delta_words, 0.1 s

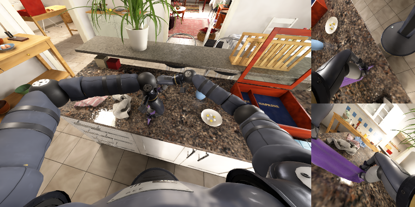R 3 476 483, -43 90 9, -88 -44 17, 0, tips 16 36 125, 25 49 125, 6 47 126, -10 43 56, -22 42 51. L -28 476 288, -43 90 7, -89 -44 13, 0, tips 13 -33 126, 23 -45 124, 6 -48 126, -10 -43 56, -22 -41 51. Base. Head -6 52. Camera 545, 0 78 62, 100 0 0

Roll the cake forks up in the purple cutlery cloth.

R right 2 up 5 tipaway 1 tipleft 5t503530486i494487494m499486491r500500500l500500500 L up 5 near 1 tipaway 1 tipleft 5 open 1t506465485i496511495m499516491r500500500l500500500 B500500500
